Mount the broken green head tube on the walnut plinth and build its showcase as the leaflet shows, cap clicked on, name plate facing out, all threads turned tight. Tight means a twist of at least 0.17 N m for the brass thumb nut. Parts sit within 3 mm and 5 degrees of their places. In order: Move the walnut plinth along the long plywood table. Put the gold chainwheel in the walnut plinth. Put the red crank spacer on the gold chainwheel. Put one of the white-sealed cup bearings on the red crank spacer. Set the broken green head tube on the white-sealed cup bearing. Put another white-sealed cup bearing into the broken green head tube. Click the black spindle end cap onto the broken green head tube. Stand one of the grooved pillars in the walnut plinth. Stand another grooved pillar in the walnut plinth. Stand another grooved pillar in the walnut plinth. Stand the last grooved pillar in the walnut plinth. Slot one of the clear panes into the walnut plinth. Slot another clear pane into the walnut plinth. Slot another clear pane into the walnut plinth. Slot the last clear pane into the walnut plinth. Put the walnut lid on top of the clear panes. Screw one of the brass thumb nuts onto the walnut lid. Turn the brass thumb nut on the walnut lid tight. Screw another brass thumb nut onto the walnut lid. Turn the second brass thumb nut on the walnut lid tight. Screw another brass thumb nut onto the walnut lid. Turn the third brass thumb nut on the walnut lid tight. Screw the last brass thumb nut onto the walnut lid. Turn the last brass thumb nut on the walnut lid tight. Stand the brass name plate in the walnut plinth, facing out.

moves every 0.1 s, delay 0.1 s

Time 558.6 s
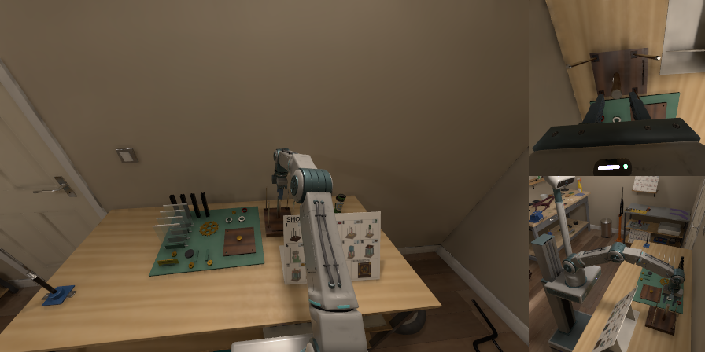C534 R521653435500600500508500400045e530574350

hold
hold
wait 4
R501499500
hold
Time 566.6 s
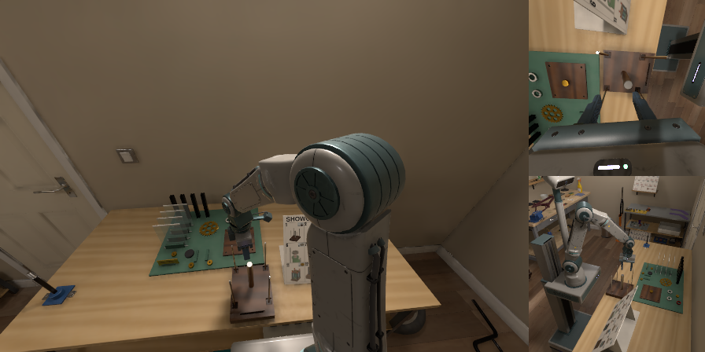C534 R479641353507600502531500405069e519530296

R467495557504477492514
R465506557505476492500
R463515556506476493514
R462524553506475493500
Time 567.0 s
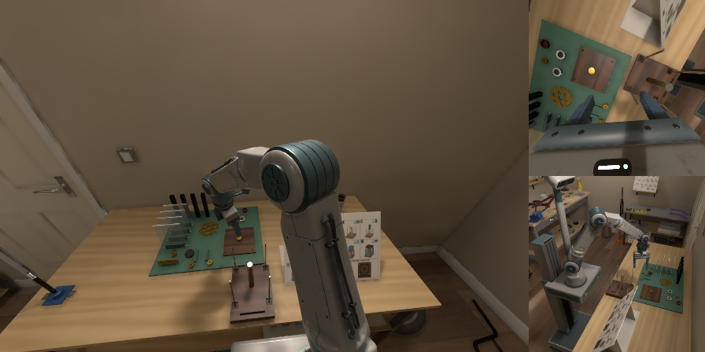C534 R465641376516598511560499420097e508541313

R461531549507474494513
R461537545508474494500
R461541542509475495500
R461545538509475496500
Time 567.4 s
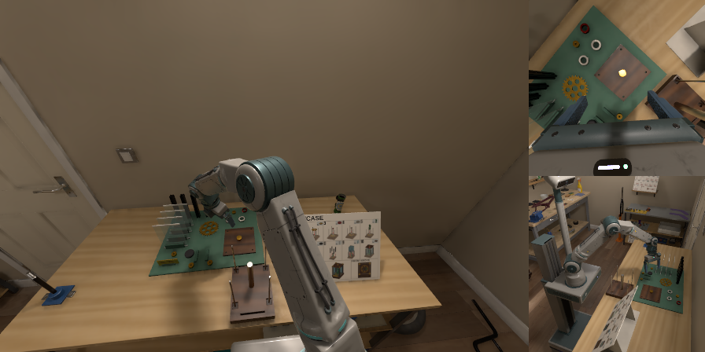C534 R450655396518595527585499447110e495556327

R461547535509476497500
R461549533509477498500
R461550532508478499500
R461550532508479499500
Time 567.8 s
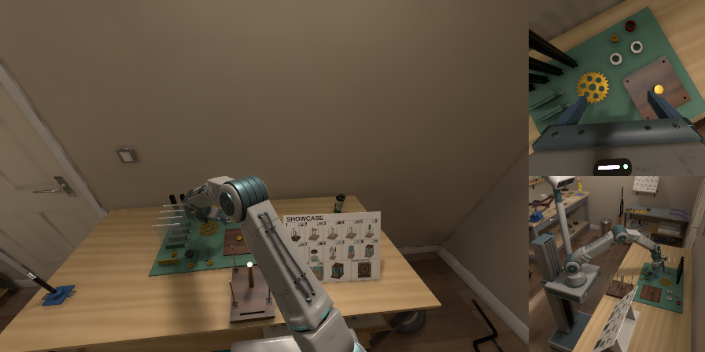C534 R434674410511590542597499477110e483575335

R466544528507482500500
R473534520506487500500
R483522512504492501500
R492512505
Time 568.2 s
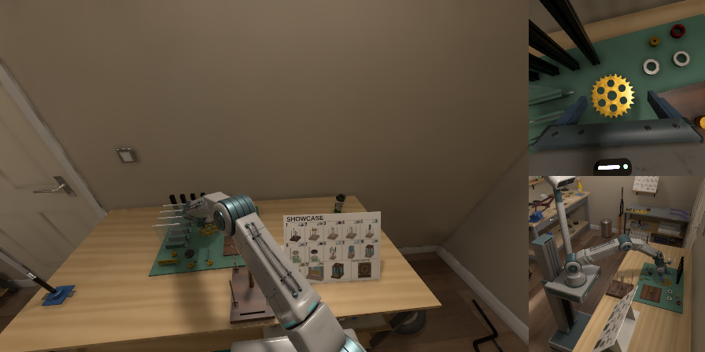C534 R423688419503587549600499496110e477592339

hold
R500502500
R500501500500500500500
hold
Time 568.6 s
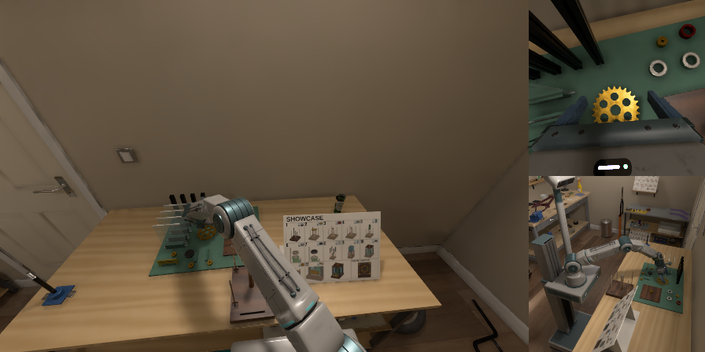C534 R422690419502587550600500497110e476593339

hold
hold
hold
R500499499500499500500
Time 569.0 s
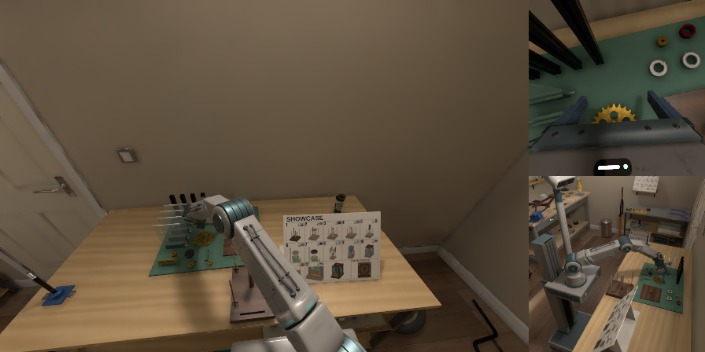C534 R422690419502587550600500497110e477593339

R499495497500491500500
R498492494500482500500
R497493489500473500500
R495496484500467500500
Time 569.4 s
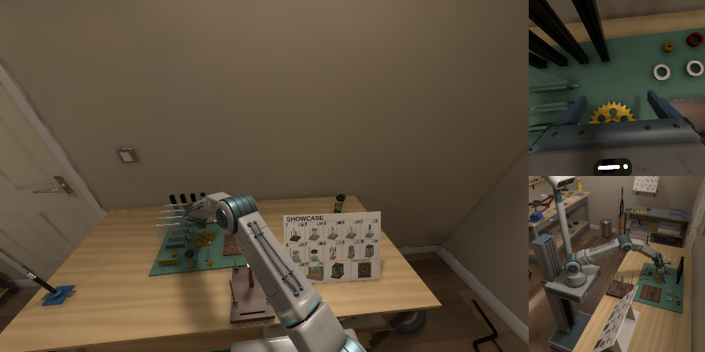C534 R421688417491587549598499520110e481587340

R494499481500464500500
R495501481500464501500
R495503480499464501500
R496504480499465500500
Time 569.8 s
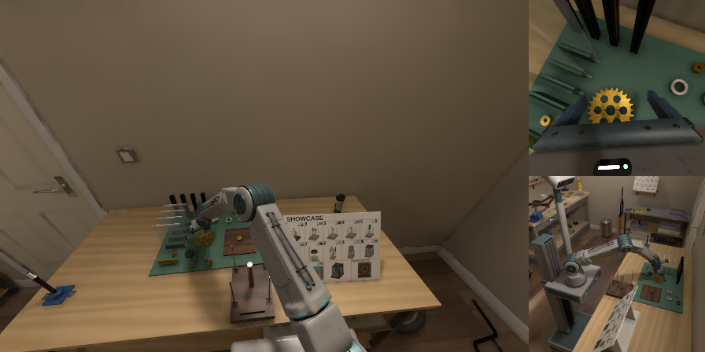C534 R419688409468587538576499565110e495584346

R497504483500471500500
R497502487500480501500
R498503492500489501500
hold
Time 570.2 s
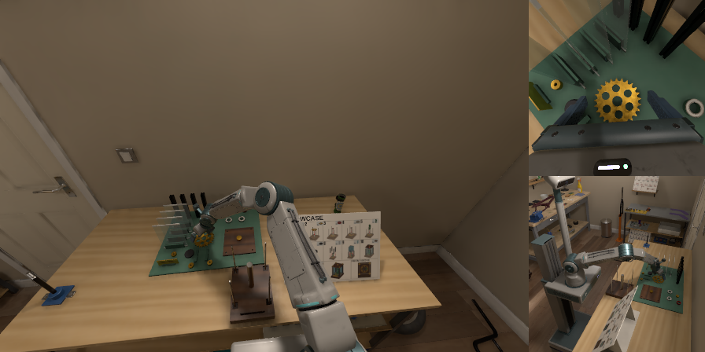C534 R418689403458587526552499586110e506589353

R500502500
hold
hold
hold
hold
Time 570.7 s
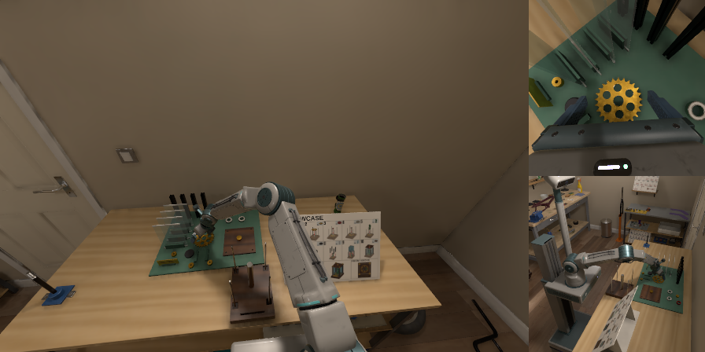C534 R418690403457587526551500586110e506589353

R500515501
R500528502
R500526501
R500512500
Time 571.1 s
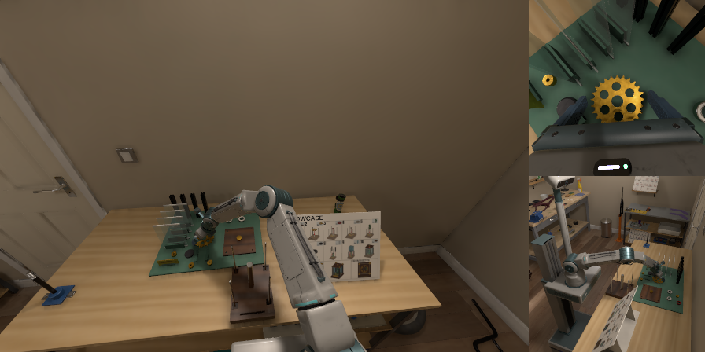C534 R418698404457587526551500586110e504594354

R501503500500500500500
hold
hold
R500499499500500500482
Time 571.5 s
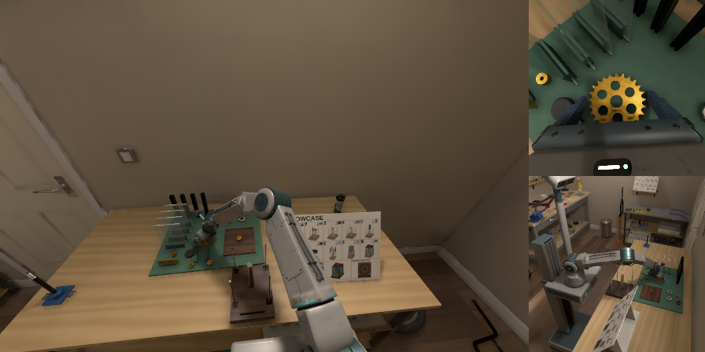C534 R418699404457587526551500586110e504595354

hold
hold
hold
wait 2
R503486497500504500500
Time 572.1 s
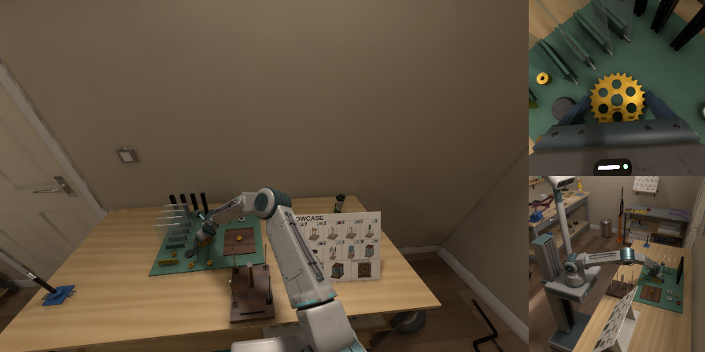C534 R418699404457587526551500586101e504595354

R507472491500509500500
R515458482500519499500
R522455474500528499500
R525452473500534499500
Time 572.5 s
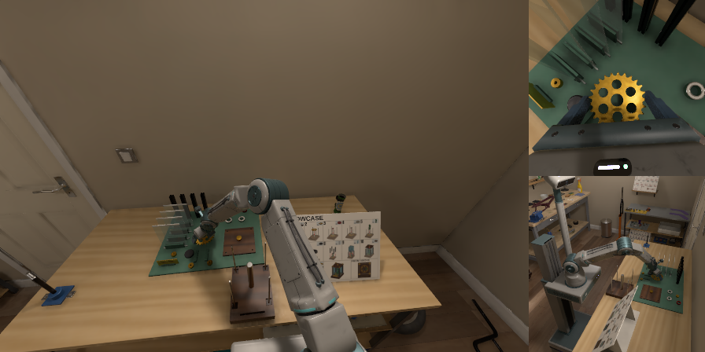C534 R423684397465587535571500571101e496572340

R526453474500536500500
R527456475500536500500
R527459475500536499500
R526461475499536499500
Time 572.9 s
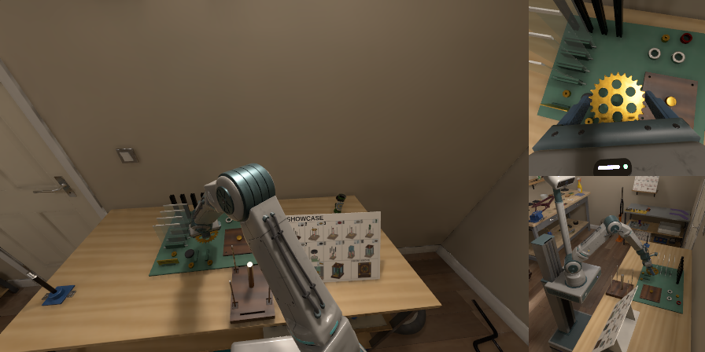C534 R434665387486586548596501527101e488552317

R527463474499536499500e501477465
R529466473499536499500
R529468471499536499500
R531470470499536499500
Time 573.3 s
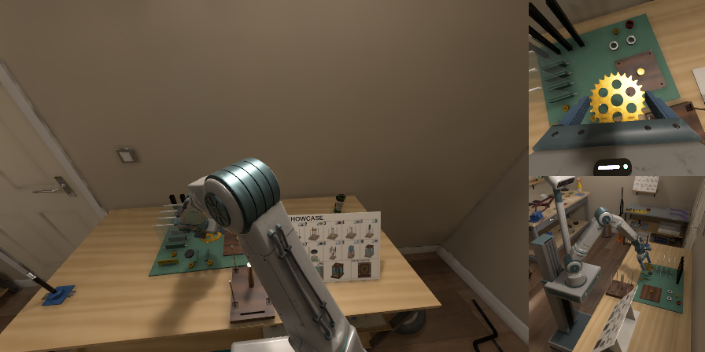C534 R445651376511587548597501476101e490543303

R534473469499536499500
R537477466499536499500
R540482465499536498500
R544488465499536498500
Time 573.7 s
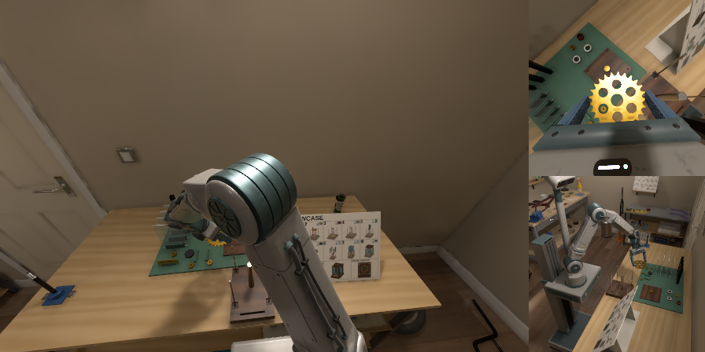C534 R460641362533587537573501432101e495537295

R548495464499536499500
R551501462499536499500
R551506462499534499500
R539511470499527499500
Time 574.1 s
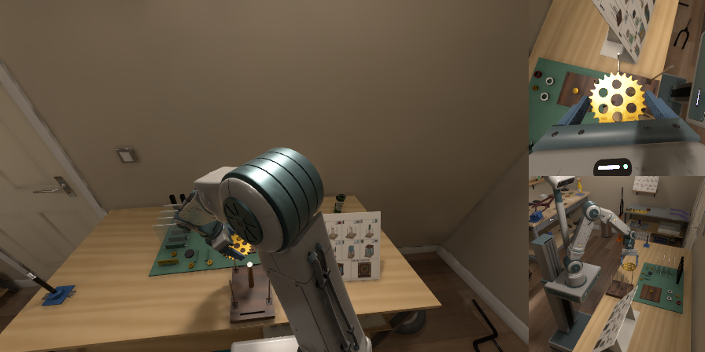C534 R480640347547587516531501405101e502533291

R525513480499518499500
R512511491499509499500
R504506497
hold
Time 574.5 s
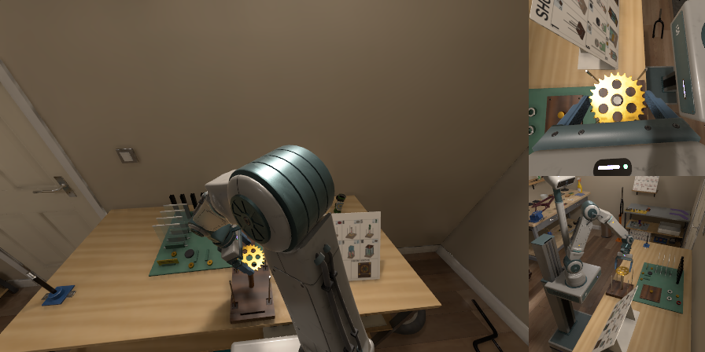C534 R487645341550587507515500401101e502533291

R500501500
hold
hold
R500514501
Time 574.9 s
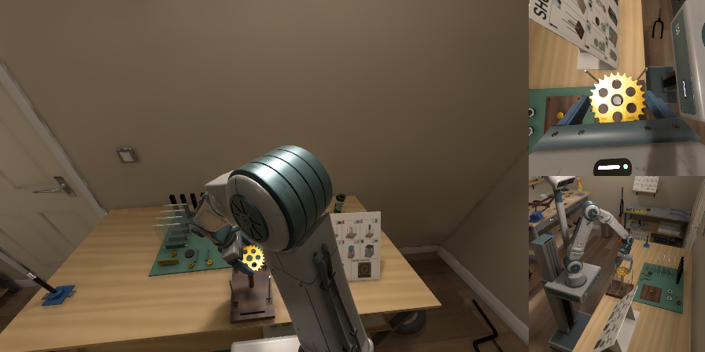C534 R487645341550587507515499401101e502533291

R499526501
R499525501
R499514501
R501508500
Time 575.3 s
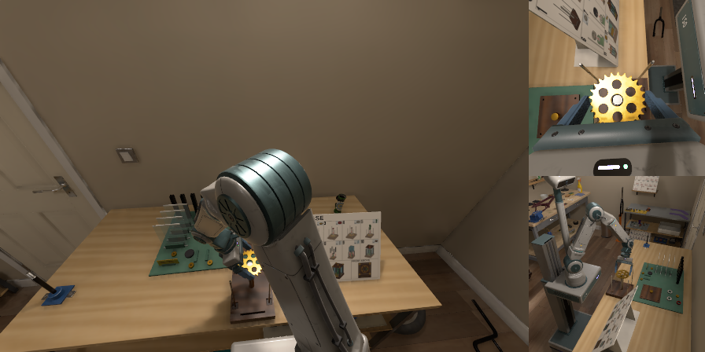C534 R486654342550586507515499401101e497536295

R501507500
hold
R500501499
hold
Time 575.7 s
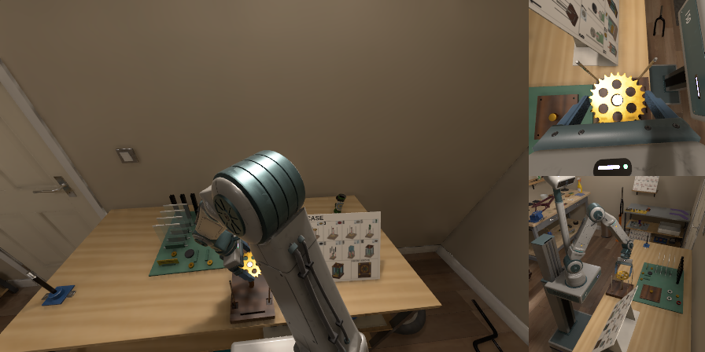C534 R486656342550587507515499401101e496537296

hold
R500523500500501500500
R500546500e470521518
R500558501e463530522
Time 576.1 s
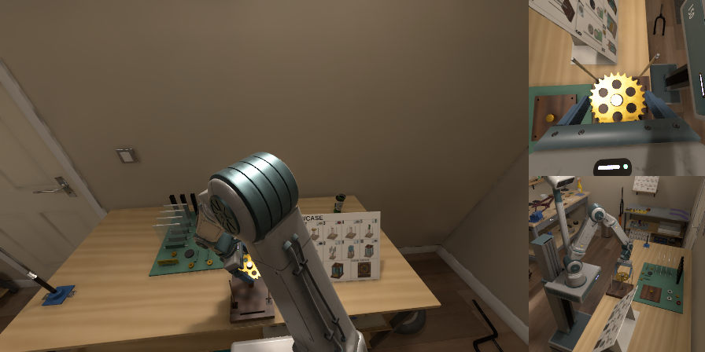C534 R486665342550587506514499401101e490541300

R500556500e464532521
R501556500
R500553500
R500537500
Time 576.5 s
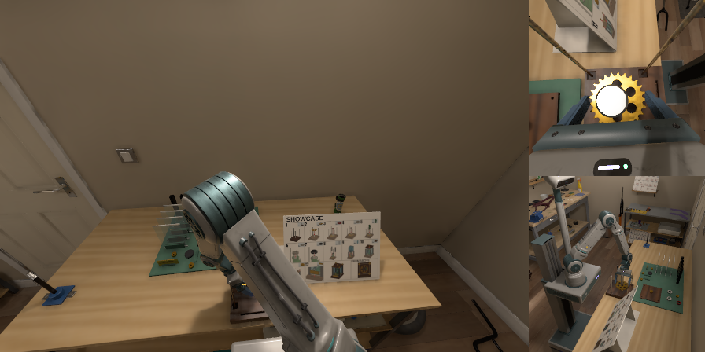C534 R487689342550586506514499401101e476556309

R500518500
R500505500
hold
hold
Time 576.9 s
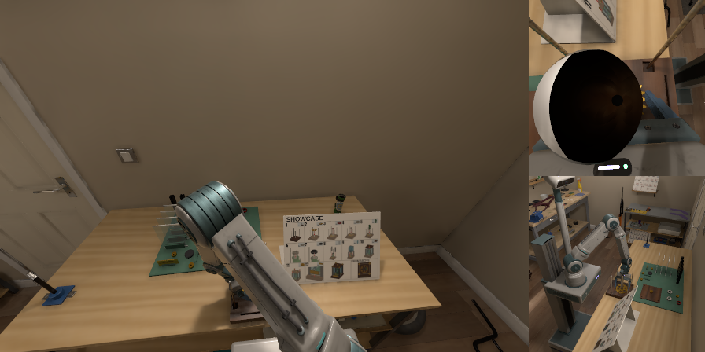C534 R487693342550587507514500401101e473560311

R500501500500500500510
hold
hold
hold
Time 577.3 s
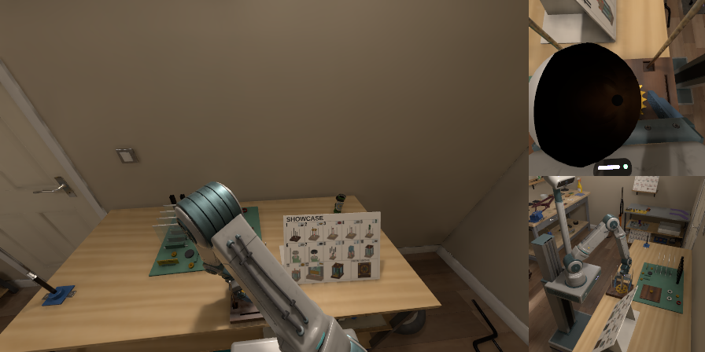C534 R487694342550587507514500401110e473560311

R500493500
R500483500
R500466500
R501449500
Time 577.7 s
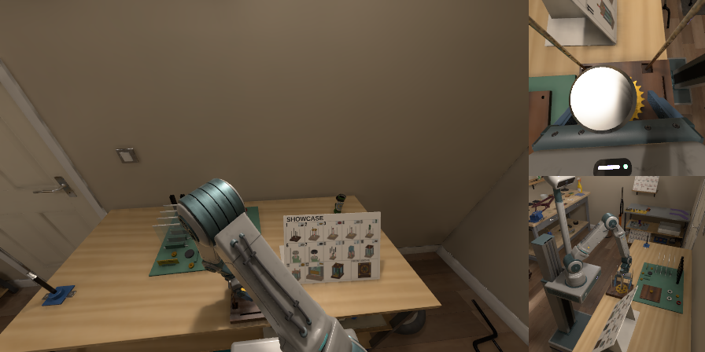C534 R486687342550587507514500401110e477555308

R501438500
R501435499
R500435502499499500497
R499436506499497500500
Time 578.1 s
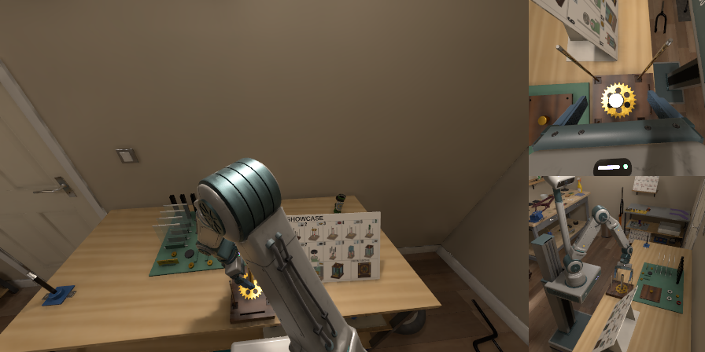C534 R486660342549587507515500401107e493539298

R497451521500493500490
R494478543500488499500
R491502561500484499488
R490516567500481499500
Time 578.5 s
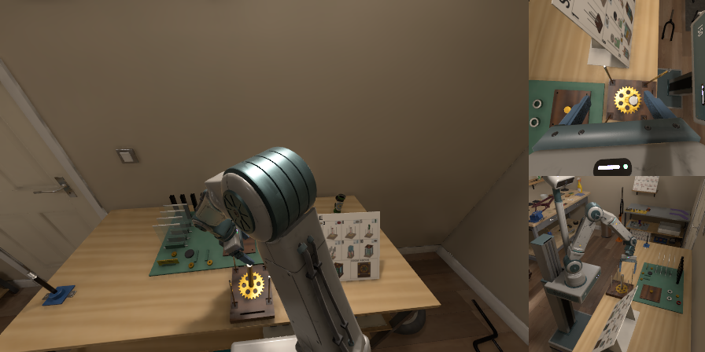C534 R484648357548587514530499405085e498537299

R491522565501479500487e482523531
R491526563501479500500e483525532
R490528563501478500486e487527534
R490528564501477501500e491528535
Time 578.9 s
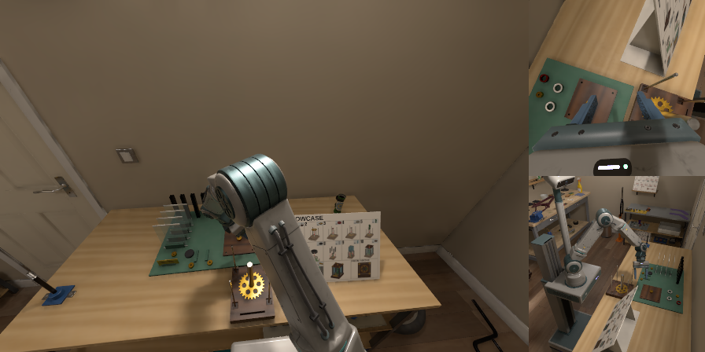C534 R481658384542587527556499417058e491548313

R490528563501476501486
R490528563501476501500
R489529562501477500500
R489528562501477500500
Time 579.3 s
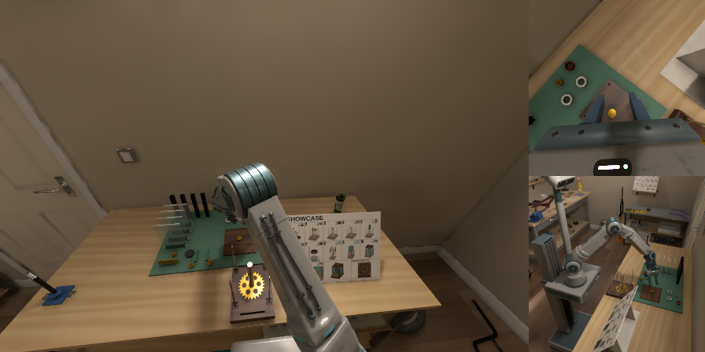C534 R477669410531587539580499440044e490560328

R488528562501477501500
R489528562501478501500
R490529562500480501500
R489529561500481501500
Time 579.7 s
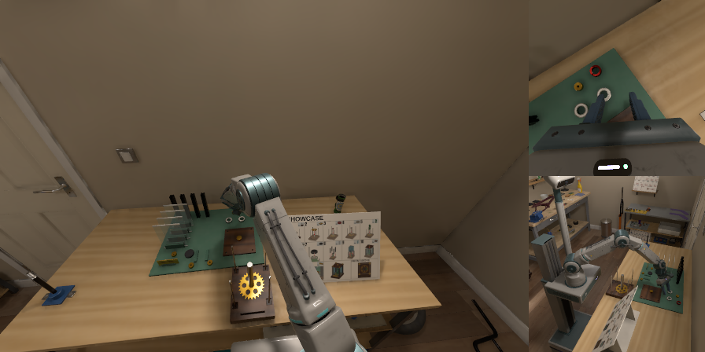C534 R473681435518587546594499467044e496578344

R490525554501484501500
R493519541501488501500
R495512525501493501500
R498508511
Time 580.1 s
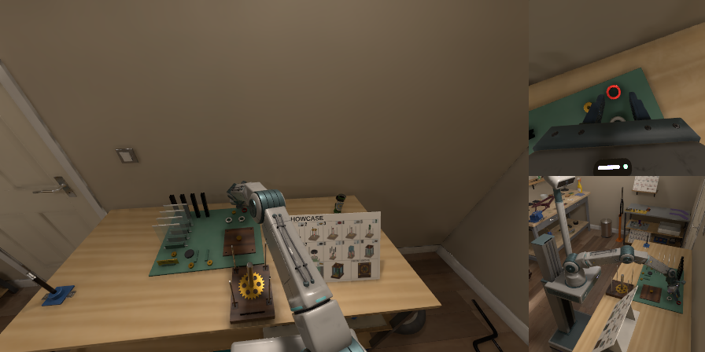C534 R470689452509587548599499483044e501598354

hold
hold
R500500500
hold
hold
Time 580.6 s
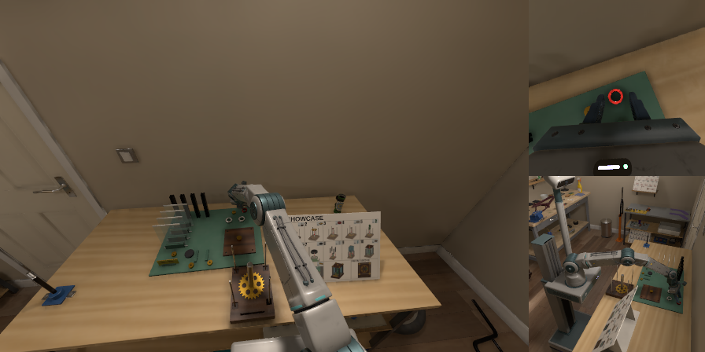C534 R470690453508587549599500484044e501599354

R499506505
R499513510
R499520509
R499520504
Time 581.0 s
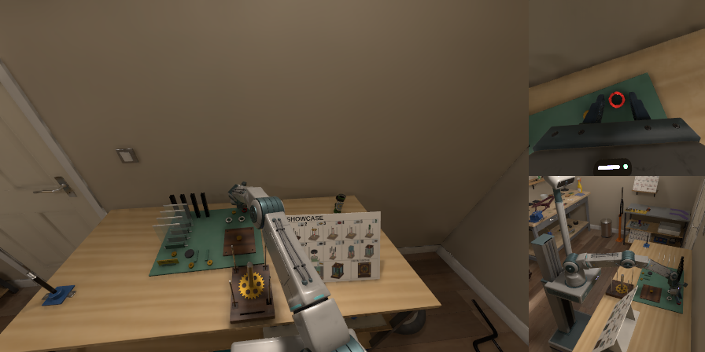C534 R469694456508587549599500483044e500607355

R499515500
R500509500
hold
hold
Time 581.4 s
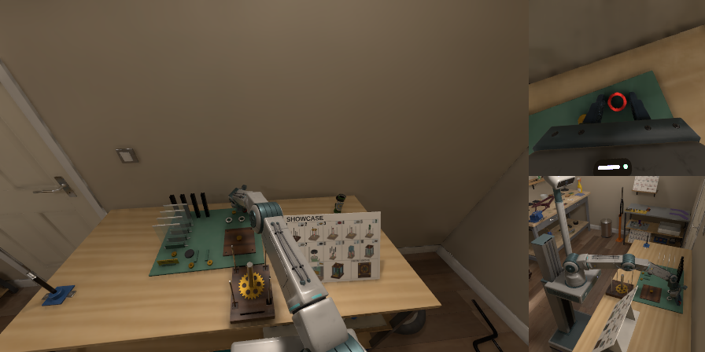C534 R469699456508587549599500484044e499611356

hold
R500500499500500500478
hold
R500500500
hold
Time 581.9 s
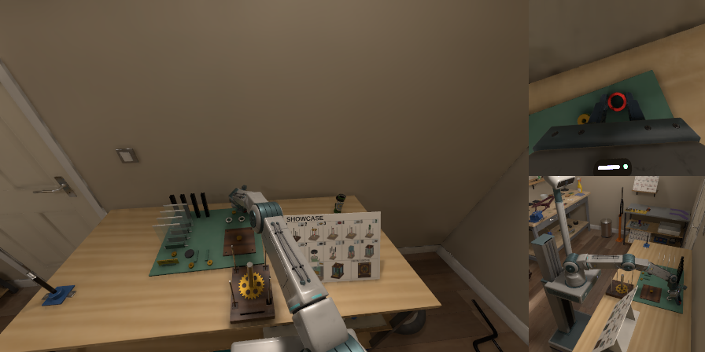C534 R469699456508587549599500484032e499611356

hold
hold
R501489491500502500500
R503478480500505500500
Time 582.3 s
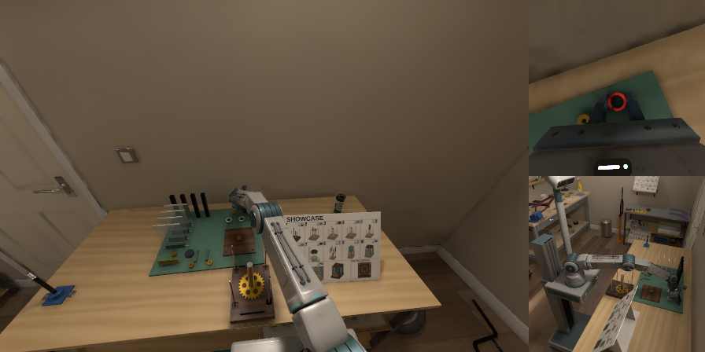C534 R469698455509587549598500483032e499608355

R506470462500510500500
R510472447500515500500
R512472439500518499500
R513472437499520499500
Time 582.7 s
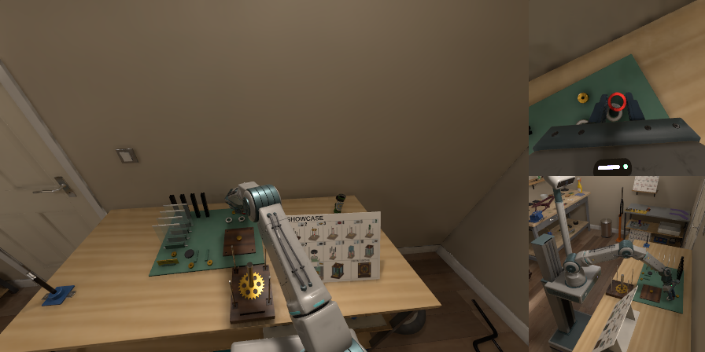C534 R472686436517586548594501465032e494582345

R513472437498522499500
R512472438499523499500
R512472437499524499500
R512472437499524500500
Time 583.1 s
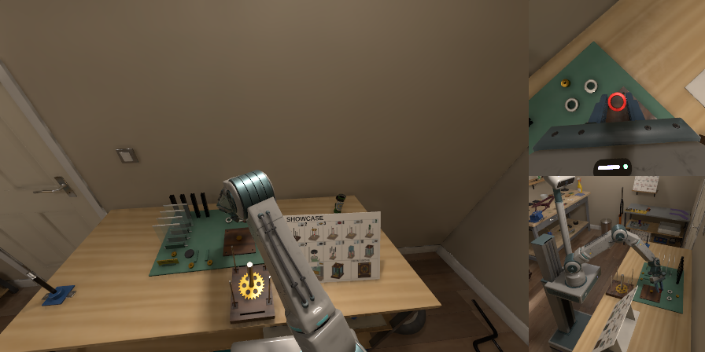C534 R477674410531586539578500438032e489563329

R512473437499524500500
R511473436499524499500
R510472436499524499500e502472464
R509472436498524499500e506473464
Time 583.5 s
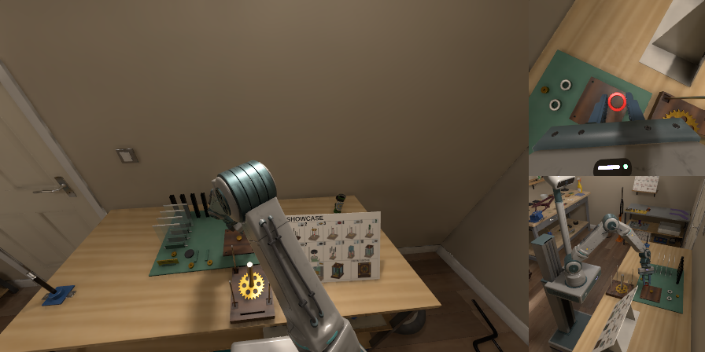C534 R482663383542587527553501415032e490549314

R509472436498523500500
R509472436499521499500
R509472436499520499500
R509473439499518499500
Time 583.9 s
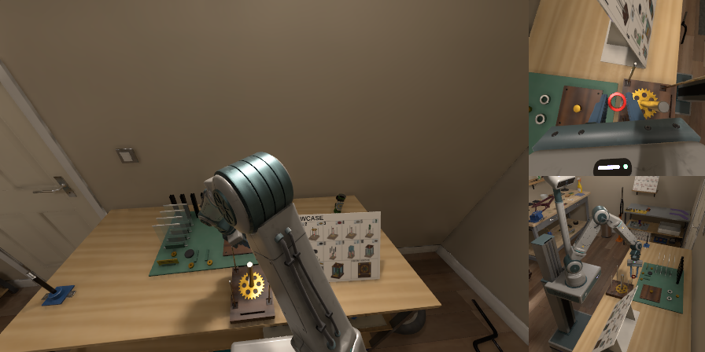C534 R485651357548587513525501403032e496538299

R507478451499514500500
R505485465499510500500
R501494482
hold
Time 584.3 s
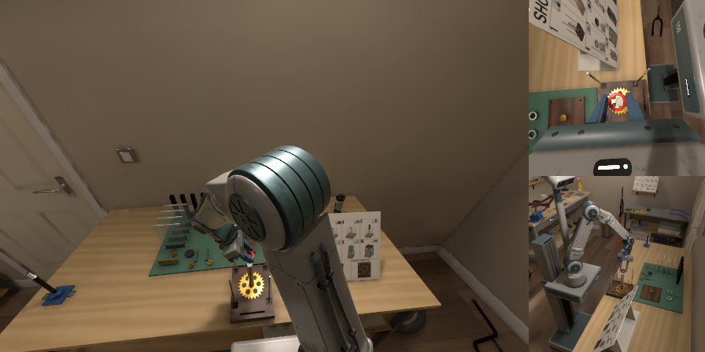C534 R487645342549587505510500401032e502533291

R499501500
hold
hold
R500515501
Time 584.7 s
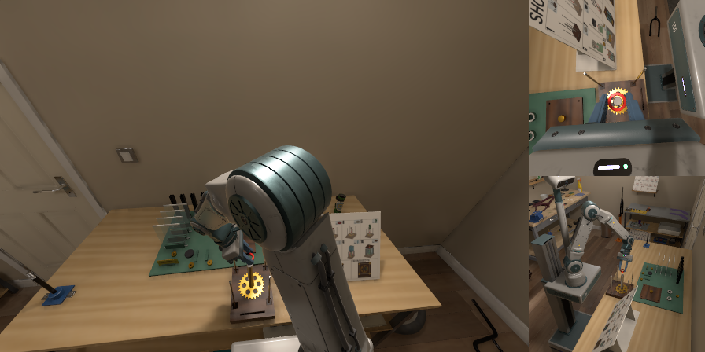C534 R487645342549587505510500401032e502533291

R500528501
R500526501
R500514500
R501508499
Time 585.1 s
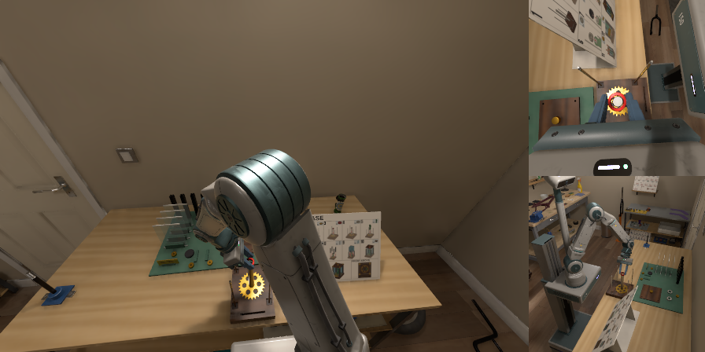C534 R487654342550587505510500401032e497536295

R500507500
R499505501
hold
R501500500
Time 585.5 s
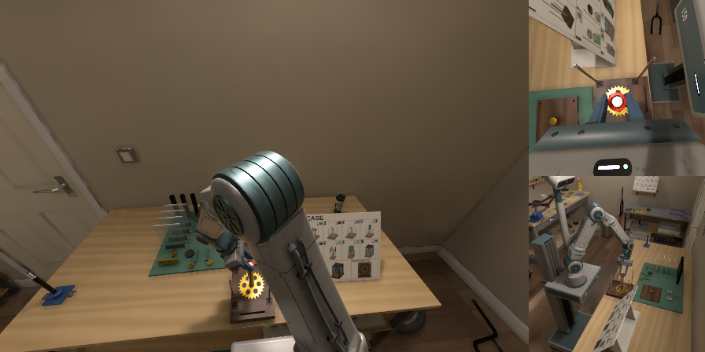C534 R487656342549587505510500401032e496537296

hold
R500504500
R500522500
R500542500500500499500
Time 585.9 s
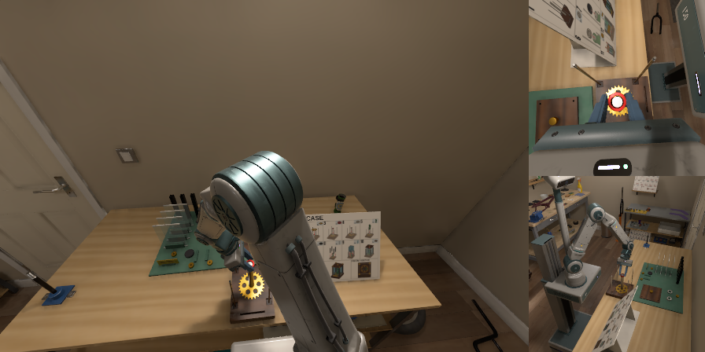C534 R487659342549587505510500401032e493539298

R500553500e464528521
R500555500
R500554500
R500552500
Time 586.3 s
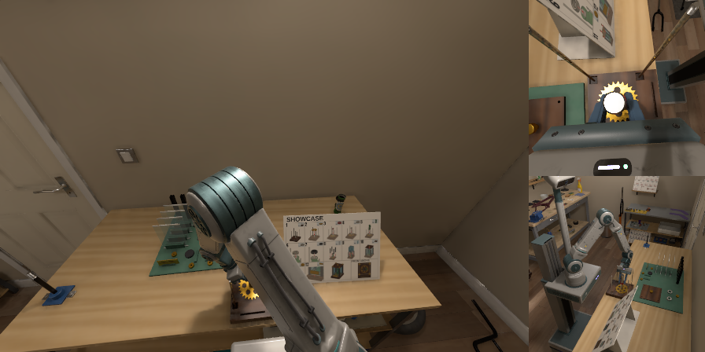C534 R487682342551586505510499401032e479552307

R500536500
R500518500
R500506500
hold
